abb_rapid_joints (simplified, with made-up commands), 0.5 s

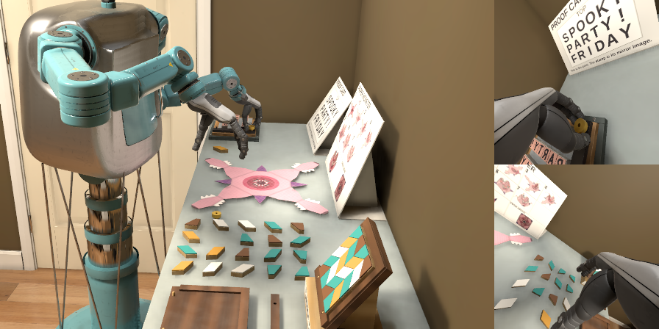R joints 88 54 -84 137 50 -88 82, 419 -182 257, 0 0 -100, 100 0 0, 96, tips 15 -12 123, 21 106 124, 4 106 125. L joints -13 23 42 106 12 -73 30, 284 606 52, 0 -1 -100, -51 -86 1, 26, tips 15 -26 124, 24 -66 126, 6 -67 125. Torso joints 363. Base. Camera 814 -1369 733, -24 89 -38, 96 27 3
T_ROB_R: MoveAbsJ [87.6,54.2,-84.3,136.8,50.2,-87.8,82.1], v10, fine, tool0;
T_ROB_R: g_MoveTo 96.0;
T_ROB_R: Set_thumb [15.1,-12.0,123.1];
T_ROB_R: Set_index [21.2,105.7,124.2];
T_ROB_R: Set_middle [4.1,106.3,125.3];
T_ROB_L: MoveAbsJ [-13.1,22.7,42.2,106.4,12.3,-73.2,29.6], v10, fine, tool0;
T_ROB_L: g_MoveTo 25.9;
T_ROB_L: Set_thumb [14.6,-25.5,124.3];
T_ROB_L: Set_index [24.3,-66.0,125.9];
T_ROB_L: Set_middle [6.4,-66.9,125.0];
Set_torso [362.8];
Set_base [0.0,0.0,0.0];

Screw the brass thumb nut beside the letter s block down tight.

T_ROB_R: MoveAbsJ [87.6,54.3,-84.3,137.0,50.2,-87.8,82.2], v10, fine, tool0;
T_ROB_R: Set_thumb [15.0,-12.0,123.1];
T_ROB_R: Set_index [21.2,105.6,124.3];
T_ROB_L: MoveAbsJ [3.2,16.2,39.1,102.3,-17.8,-91.5,56.3], v150, fine, tool0;
T_ROB_L: g_MoveTo 4.5;
T_ROB_L: Set_thumb [15.3,-35.8,122.7];
T_ROB_L: Set_index [23.4,-57.8,123.9];
T_ROB_L: Set_middle [6.5,-63.2,124.0];
Set_base [0.0,0.1,0.0];
